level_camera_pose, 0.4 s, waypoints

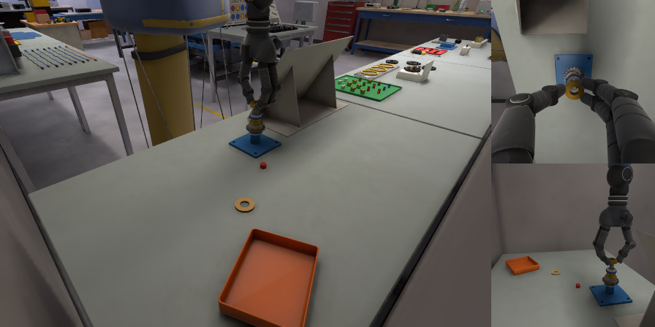R 32 277 749, 0 100 0, 65 0 -76, 25, tips 0 -24 176, 15 23 178, -15 24 178. Base. Camera 425, 0 55 83, 100 0 0
R508569437500600500565500424025t500500500i500500500m500500500 B500500500

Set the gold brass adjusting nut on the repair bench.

R501561434500600500553500415011t500510497i500491497m500493498
